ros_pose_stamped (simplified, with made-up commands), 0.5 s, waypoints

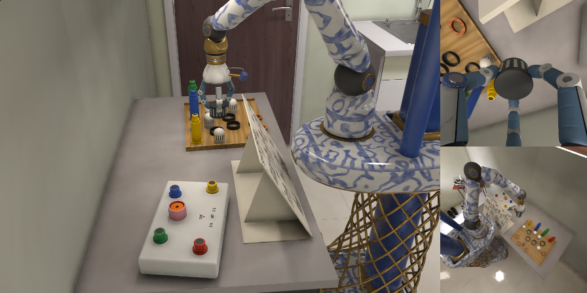R 444 -134 1004, 0 -1 -100, 84 54 0, 48, tips 0 -32 146, 27 16 146, -28 17 146. Base. Camera 494 1039 1552, -4 -86 -51, -100 6 -3
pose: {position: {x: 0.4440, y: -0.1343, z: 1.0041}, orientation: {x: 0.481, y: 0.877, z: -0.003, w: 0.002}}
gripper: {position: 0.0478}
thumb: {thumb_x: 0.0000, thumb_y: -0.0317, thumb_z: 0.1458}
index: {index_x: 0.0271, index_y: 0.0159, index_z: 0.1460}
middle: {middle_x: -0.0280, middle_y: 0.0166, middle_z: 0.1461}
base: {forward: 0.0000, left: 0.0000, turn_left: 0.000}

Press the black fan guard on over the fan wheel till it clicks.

pose: {position: {x: 0.5137, y: 0.0514, z: 0.9925}, orientation: {x: 0.481, y: 0.877, z: 0.000, w: 0.001}}
gripper: {position: 0.0329}
thumb: {thumb_x: 0.0000, thumb_y: -0.0038, thumb_z: 0.1329}
index: {index_x: -0.0072, index_y: -0.0044, index_z: 0.1249}
middle: {middle_x: 0.0063, middle_y: -0.0051, middle_z: 0.1251}
base: {forward: 0.0001, left: -0.0001, turn_left: 0.000}
